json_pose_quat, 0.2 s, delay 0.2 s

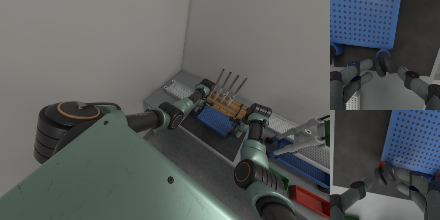R 617 -134 95, 0 0 -100, 97 23 0, 39, tips 0 -29 145, 12 27 147, -12 27 147. L 632 139 95, 0 0 -100, -100 -2 0, 39, tips 0 29 146, 12 -28 147, -12 -28 147. Base. Head 37 55. Camera 112 44 768, 45 35 -82, 61 -79 0
{"right": {"position": [0.617, -0.134, 0.095], "rotation": [0.000, -0.620, -0.784, 0.001], "gripper": 0.039, "thumb": [0.000, -0.029, 0.145], "index": [0.012, 0.027, 0.147], "middle": [-0.012, 0.027, 0.147]}, "left": {"position": [0.632, 0.139, 0.095], "rotation": [0.001, -0.714, 0.700, 0.000], "gripper": 0.039, "thumb": [0.000, 0.029, 0.146], "index": [0.012, -0.028, 0.147], "middle": [-0.012, -0.028, 0.147]}, "base": [0.000, 0.000, 0.000], "head": [0.653, 0.960]}

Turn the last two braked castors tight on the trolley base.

{"right": {"position": [0.618, -0.135, 0.092], "rotation": [0.001, -0.453, -0.891, 0.002], "thumb": [0.000, -0.028, 0.145]}, "left": {"position": [0.632, 0.139, 0.092], "rotation": [0.000, -0.838, 0.545, 0.000], "index": [0.012, -0.027, 0.147]}}
